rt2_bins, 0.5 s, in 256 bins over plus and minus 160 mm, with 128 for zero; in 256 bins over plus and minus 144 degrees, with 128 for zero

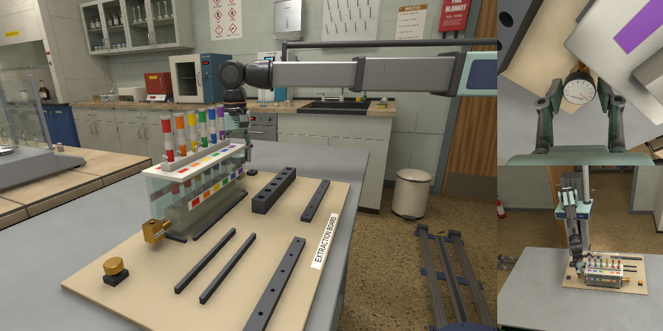R 828 248 964, 0 0 -100, 71 70 0, 49. Base. Camera 457 888 1193, 44 -84 -32, -89 -45 -3

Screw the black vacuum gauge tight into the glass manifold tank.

0 128 128 128 128 128 150 230 128 128 128
